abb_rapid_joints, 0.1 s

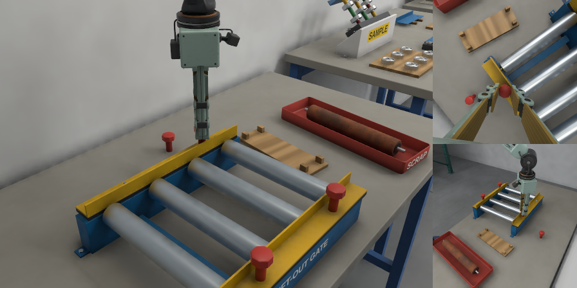R joints -26 50 81 0 49 159, 846 398 150, -1 0 -100, -73 68 0, 33. Torso joints 151. Base. Camera 224 1004 611, 59 -62 -51, -73 -69 -1
MoveAbsJ [-26.0,49.9,81.3,0.0,49.2,159.2], vmax, fine, tool0;
g_MoveTo 33.4;
Set_torso [151.1];
Set_base [0.0,0.0,0.0];

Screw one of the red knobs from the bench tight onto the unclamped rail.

MoveAbsJ [-26.0,49.8,81.6,0.1,48.5,138.0], vmax, fine, tool0;
g_MoveTo 46.7;
Set_base [-0.1,-0.2,0.0];
